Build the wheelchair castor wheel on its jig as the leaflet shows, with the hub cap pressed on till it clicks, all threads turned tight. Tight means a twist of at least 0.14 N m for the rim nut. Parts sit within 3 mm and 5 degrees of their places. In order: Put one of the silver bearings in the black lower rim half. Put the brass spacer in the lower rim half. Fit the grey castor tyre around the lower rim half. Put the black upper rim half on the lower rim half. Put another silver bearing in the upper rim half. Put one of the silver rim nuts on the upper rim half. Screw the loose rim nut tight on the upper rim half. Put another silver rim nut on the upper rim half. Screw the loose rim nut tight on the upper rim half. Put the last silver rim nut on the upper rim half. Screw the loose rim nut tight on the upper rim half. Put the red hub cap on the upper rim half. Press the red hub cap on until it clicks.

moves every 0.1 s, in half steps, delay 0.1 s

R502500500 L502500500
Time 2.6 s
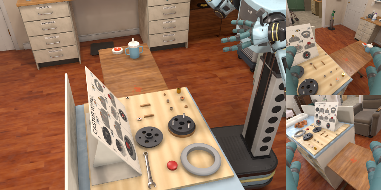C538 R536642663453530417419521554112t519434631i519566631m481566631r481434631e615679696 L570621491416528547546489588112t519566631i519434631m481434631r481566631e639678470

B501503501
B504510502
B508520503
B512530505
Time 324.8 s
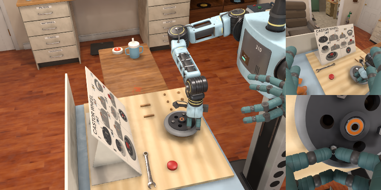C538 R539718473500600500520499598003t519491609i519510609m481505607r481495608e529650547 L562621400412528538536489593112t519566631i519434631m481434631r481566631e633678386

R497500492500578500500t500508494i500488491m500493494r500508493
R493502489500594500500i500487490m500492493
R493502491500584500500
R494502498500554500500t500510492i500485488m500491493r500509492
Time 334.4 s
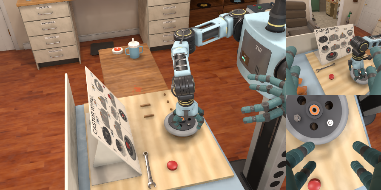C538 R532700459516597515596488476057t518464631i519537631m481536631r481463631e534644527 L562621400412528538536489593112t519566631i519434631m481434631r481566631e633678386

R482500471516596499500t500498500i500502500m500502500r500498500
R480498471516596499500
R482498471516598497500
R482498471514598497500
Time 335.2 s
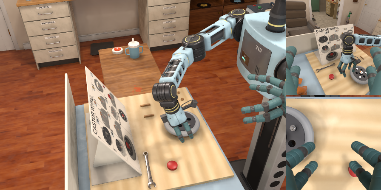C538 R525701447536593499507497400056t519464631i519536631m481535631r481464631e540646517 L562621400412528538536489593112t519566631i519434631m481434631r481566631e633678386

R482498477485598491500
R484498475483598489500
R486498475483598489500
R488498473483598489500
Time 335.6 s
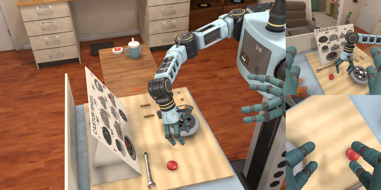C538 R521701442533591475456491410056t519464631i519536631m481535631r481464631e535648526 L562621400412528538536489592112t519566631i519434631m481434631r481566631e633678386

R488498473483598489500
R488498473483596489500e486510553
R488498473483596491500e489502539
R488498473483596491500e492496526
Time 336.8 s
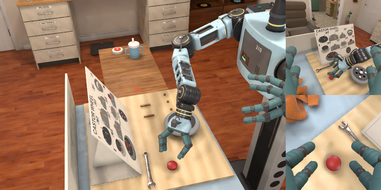C538 R513708426467577446415500552056t519464631i519536631m481535631r481464631e534656532 L562621400412528538536489593112t519566631i519434631m481434631r481566631e633678386

R502534502
hold
hold
hold
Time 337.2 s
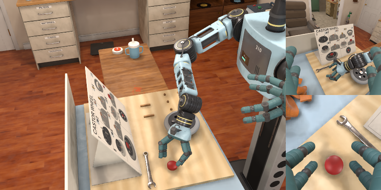C538 R512714426465577446416500554056t519464631i519536631m481535631r481464631e535659531 L562621400412528538536489593112t519566631i519434631m481434631r481566631e633678386

hold
R500516502
R498534502500502500500
R498544500
R500542500
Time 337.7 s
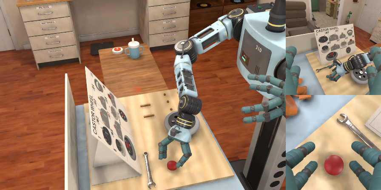C538 R512716426465577447416500554056t519464631i519536631m481535631r481464631e536660531 L562621400412528538536489593112t519566631i519434631m481434631r481566631e633678386

R502528502
hold
hold
hold
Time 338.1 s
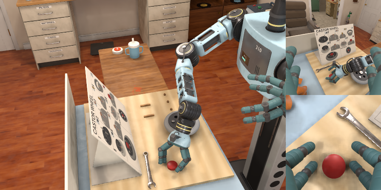C538 R512722426465577447416500555056t519464631i519536631m481535631r481464631e538663530 L562621400412528538536489593112t519566631i519434631m481434631r481566631e633678386

hold
Rt500512500i500488500m500488500r500512500
hold
Rt500512500i500488500m500488500r500512500
Rt500502500i500496500m500496500r500504500
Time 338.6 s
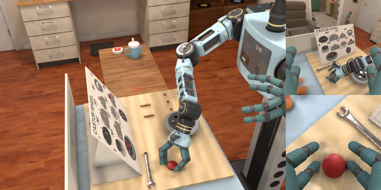C538 R512722426465577447416500555037t519474631i519527631m481528631r481473631e538663530 L562621400412528538536489593112t519566631i519434631m481434631r481566631e633678386

Rt500503499i500493498m500491498r500508498
Rt500506498i500489496m500485496r500514496
Rt500508498i500487496m500483495r500516495
Rt500505498i500491497
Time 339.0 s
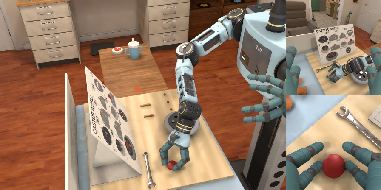C538 R512722426465577447416500555025t519479630i519520629m481527631r481474631e538663530 L562621400412528538536489593112t519566631i519434631m481434631r481566631e633678386

R502500502t500502499i500496499
hold
R502496502
R502490502
R500478502
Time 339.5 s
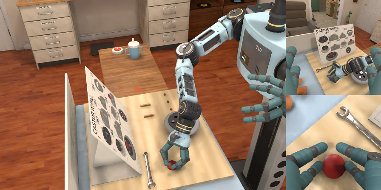C538 R512722426465577447416500555012t519484628i519512627m481526631r481475631e538663530 L562621400412528538536489593112t519566631i519434631m481434631r481566631e633678386

R500468502e492480501
R502468502
R502478502
hold
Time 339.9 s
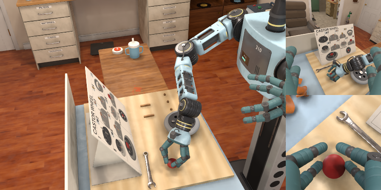C538 R512718426465577447416500555012t519484628i519512627m481526631r481475631e536660530 L562621400412528538536489593112t519566631i519434631m481434631r481566631e633678386

hold
hold
R508486525500496500500
R514474551500492500500
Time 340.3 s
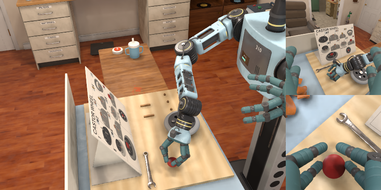C538 R512717426465577447416500555012t519484628i519512627m481526631r481475631e536660531 L562621400412528538536489593112t519566631i519434631m481434631r481566631e633678386

R524466586500488500500
R528464610500484500500e468480614
R533464625500482500500e473474628
R535464629500482500500e485472633
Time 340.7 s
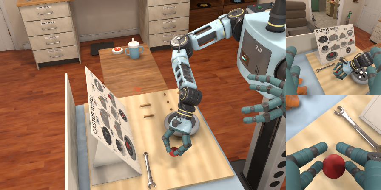C538 R516711440469577444413500549012t519484628i519512627m481526631r481475631e530657550 L562621400412527538536489592112t519566631i519434631m481434631r481566631e633678386

R537464631500482500500e497470634
R537464631502482500500e509468637
R537466629502480498500e521466636
R536470623502482498500e529462626
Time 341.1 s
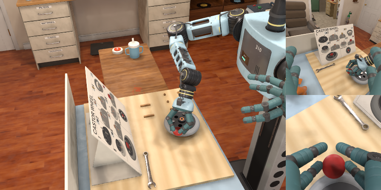C538 R521705460473576441408499540012t519484628i519512627m481526631r481475631e530653568 L562621400412527538536489592112t519566631i519434631m481434631r481566631e633678386

R529484598500486498500
R521502570500490500500
R513508539
hold
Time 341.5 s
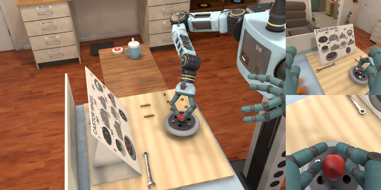C538 R526702477479576439405500532012t519484628i519512627m481526631r481475631e535649586 L562621400412528538536489592112t519566631i519434631m481434631r481566631e633678386

hold
hold
hold
R502514502500498498500
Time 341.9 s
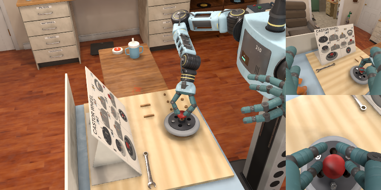C538 R527703479480577439405499531012t519484628i519512627m481526631r481475631e536649588 L562621400412528538536489593112t519566631i519434631m481434631r481566631e633678386

R502528500
R502530500
R502524502
R502518502
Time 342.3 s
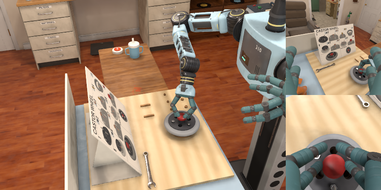C538 R527707479481577439405500530012t519484628i519512627m481526631r481475631e537650588 L562621400412528538536489593112t519566631i519434631m481434631r481566631e633678386

R502516502
R502512502
hold
hold
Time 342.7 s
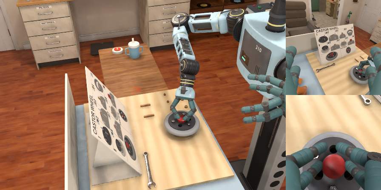C538 R527710479481577439405500530012t519484628i519512627m481526631r481475631e537652588 L562621400412528538536489593112t519566631i519434631m481434631r481566631e633678386

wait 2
Rt500498501i500502501m500486497r500513497
Rt500493502i500509503m500494499r500505499
Rt500488503i500517504m500502500r500497500
Rt500488502i500517503m500504500r500495500
Rm500504500r500495500
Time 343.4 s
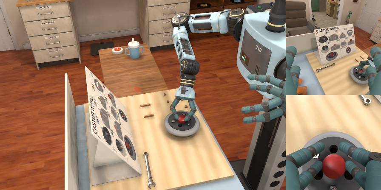C538 R527710479481577439405500530026t519477630i519519630m481527631r481473631e537652588 L562621400412528538536489593112t519566631i519434631m481434631r481566631e633678386

hold
Rt500499500i500502500m500501500r500499500
hold
R502490500504500498500
R500478500508500497500
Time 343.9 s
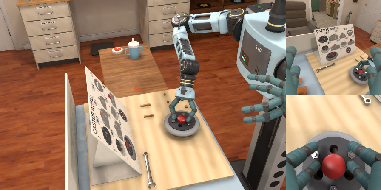C538 R527710479481577439405500530044t519469631i519530631m481531631r481469631e537652587 L562621400412528538536489593112t519566631i519434631m481434631r481566631e633678386

R500474498519500493500
R498480496533500490500
R498488494543500489500
R498494494547500487500e466458415
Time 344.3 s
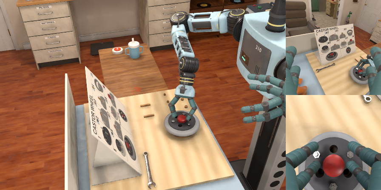C538 R527707479484583447405501530045t519469631i519530631m481531631r481469631e534649583 L562621400412528538536489593112t519566631i519434631m481434631r481566631e633678386

R500496494547500485500
R500496496547500485500
R500494496547500485500
R500496494545500485500
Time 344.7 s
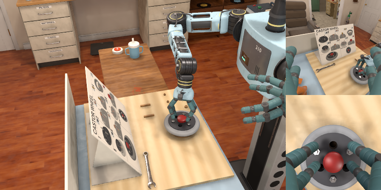C538 R527707478492596472405500530045t519469631i519530631m481531631r481469631e529642569 L562621400412528538536489593112t519566631i519434631m481434631r481566631e633678386

R500496494539500489500
R500498496531500492500
R500498500518500495500
R502498502508500497500
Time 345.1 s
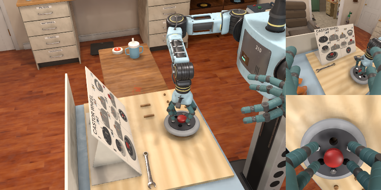C538 R526706477499600496405500531045t519469631i519530631m481531631r481469631e527640555 L562621400412528538536489593112t519566631i519434631m481434631r481566631e633678386

hold
hold
hold
hold
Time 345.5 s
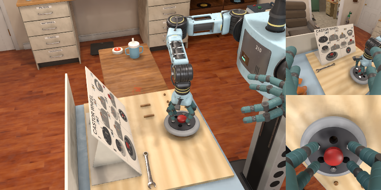C538 R526706477501600500405501530045t519469631i519530631m481531631r481469631e527640553 L562621400412528538536489593112t519566631i519434631m481434631r481566631e633678386

R502500502t500507500i500493500m500493500r500507500
R502502502t500512500i500488500m500488500r500511500
R502504502t500512500i500488500m500488500r500511500
Rt500512500i500488500m500488500r500511500
R502504502t500505500i500495500m500495500r500510500
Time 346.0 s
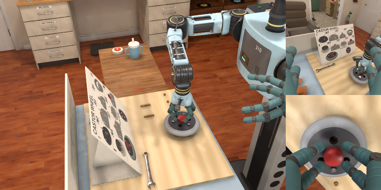C538 R527707477501600500405501531022t518481631i519519631m481520631r481479631e527640553 L562621400412528538536489593112t519566631i519434631m481434631r481566631e633678386

Rt500505500i500495500m500495500r500504500
R502504502i500496500m500496500r500504500
Rt500506498i500491497m500491497r500507497
R500502504t500501500i500498500m500498500r500502500
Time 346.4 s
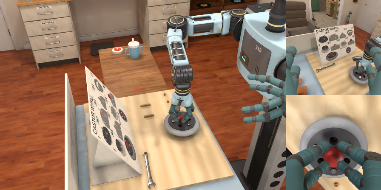C538 R527707477501600500405501531009t518488631i519513631m481513631r481486631e527640553 L562621400412528538536489593112t519566631i519434631m481434631r481566631e633678386

R500502504
R502504502
R502504502
R502508502
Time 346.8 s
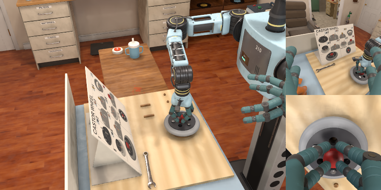C538 R526708477501600500405501531007t518488631i519511631m481512631r481488631e527641553 L562621400412528538536489593112t519566631i519434631m481434631r481566631e633678386

R502514502
R502518502
R502520502
R502526504
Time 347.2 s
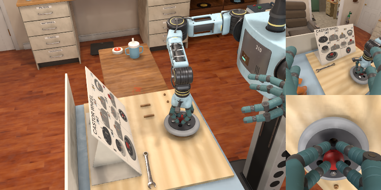C538 R526709477500600500405500531007t518488631i519511631m481512630r481488630e527642552 L562621400412527538536489593112t519566631i519434631m481434631r481566631e633678386

R502530504500500500500m500500501r500500501
hold
Rm500500502
Rr500499502
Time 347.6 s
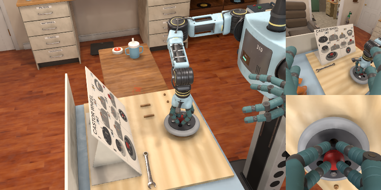C538 R527710477500600501405500530007t518488631i519511631m481513630r481489630e527642552 L563621400412527538536489593112t519566631i519434631m481434631r481566631e633678386

hold
Rm500499503r500499503
hold
R500530504
hold
R500522504
R500508504r500498502
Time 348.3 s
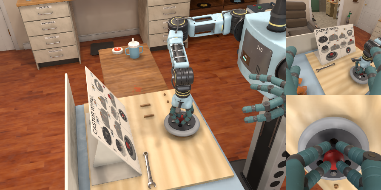C538 R527709477500600501405500531007t518488631i519511631m481512631r481489631e527642552 L563621400412527538536489593112t519566631i519434631m481434631r481566631e633678386

R500494504r500498502
R502482504m500500502r500498502e499488508
R502478504e500484506
R504480504m500501500r500500499
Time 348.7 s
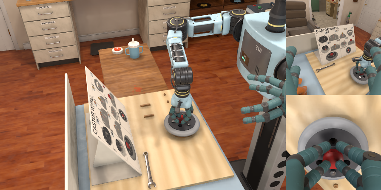C538 R526709477501600501405500531007t518488631i519511631m481511632r481487633e527641552 L562621400412528538536489593112t519566631i519434631m481434631r481566631e633678386

Rm500500498r500501498
hold
Rr500501499
hold
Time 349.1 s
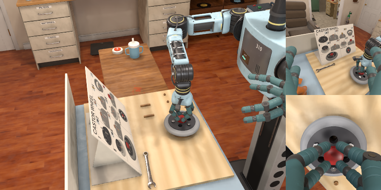C538 R527706477500600500405500531007t518488631i519511631m481512632r481487631e527639553 L562621400412528538536489593112t519566631i519434631m481434631r481566631e633678387

R500500506500502500500t500494500i500506500m500506500r500495500
R496496526496508504500t500482500i500518500m500518500r500483500
R491492549490514505500t500475500i500525500m500525500r500475500
R482488581483522509500
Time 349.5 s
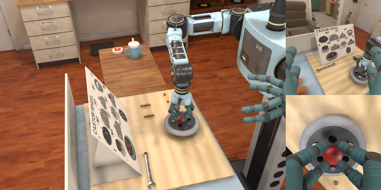C538 R526706478500600500405500532020t518481631i519517631m481518631r481482631e527639554 L562621400412528538536489593112t519566631i519434631m481434631r481566631e633678387

R475486604479530511500
R472484620477534512500
R471482624475536512500e555492658
R473482626475536514500e574492653
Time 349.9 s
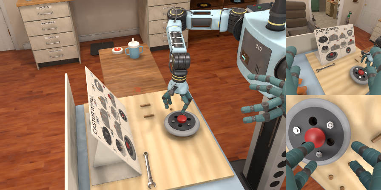C538 R522704494493599488412499547058t518462631i519537631m481537631r481463631e530639576 L562621400412528538536489592112t519566631i519434631m481434631r481566631e633678387

R473482626477538514500i500501500m500501500e588492642
R471482624479538517500
R469484624481538519500
R463486622483536521500
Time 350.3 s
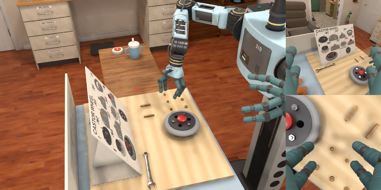C538 R516700518478594476426500567059t518462631i519538631m481538631r481462631e550638607 L562620400412527538537489592112t519566631i519434631m481434631r481566631e633678387

R458486619483536521500
R456488613485534521500
R461490606487532519500
R482488585489524515500
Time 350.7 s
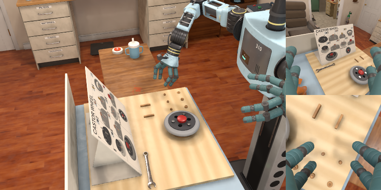C538 R508698538461588472442500581059t518462631i519538631m481538631r481462631e570638619 L562620400412528538536489592112t519566631i519434631m481434631r481566631e633678387

R506488561491518511500
R514490533
hold
hold
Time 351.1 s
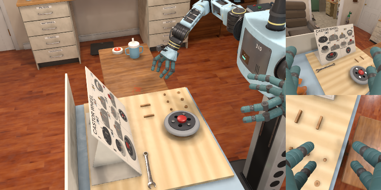C538 R507696548453584472450501587059t518462631i519538631m481538631r481462631e579637622 L562620400412528538536489592112t519566631i519434631m481434631r481566631e633678387

R502500500
hold
hold
hold
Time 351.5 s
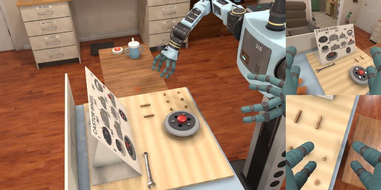C538 R508696548453584473450500587059t518462631i519538631m481538631r481462631e580637623 L562621400412528538536489593112t519566631i519434631m481434631r481566631e633678387

hold
R502500500
hold
hold
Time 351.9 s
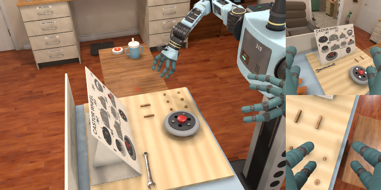C538 R508696548453584473450500587059t518462631i519538631m481538631r481462631e580637623 L562621400412528538536489593112t519566631i519434631m481434631r481566631e633678387

hold
hold
